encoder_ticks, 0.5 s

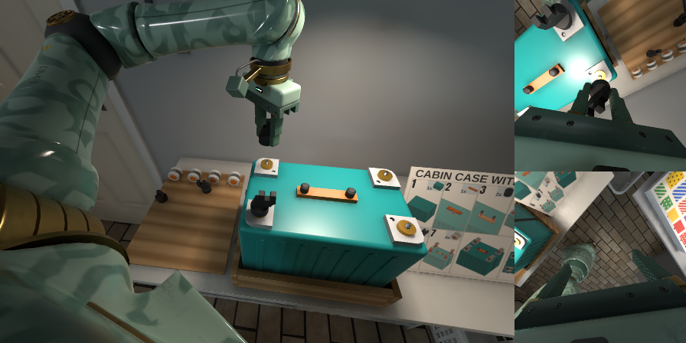R joints 117 -23 67 96 -2 159 29, 415 -390 500, 0 0 -100, 0 -100 0, 110. L joints 118 55 -95 110 145 -119 81, 450 261 362, 0 0 -100, 25 97 0, 34. Torso joints 306. Base. Head 38 45. Camera 143 50 624, 56 43 -71, 61 -79 0
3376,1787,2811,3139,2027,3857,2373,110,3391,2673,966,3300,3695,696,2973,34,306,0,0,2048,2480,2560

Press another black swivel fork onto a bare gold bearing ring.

3376,1787,2812,3139,2027,3857,2373,110,3365,2677,967,3313,3657,717,2968,0,306,0,0,2048,2479,2560
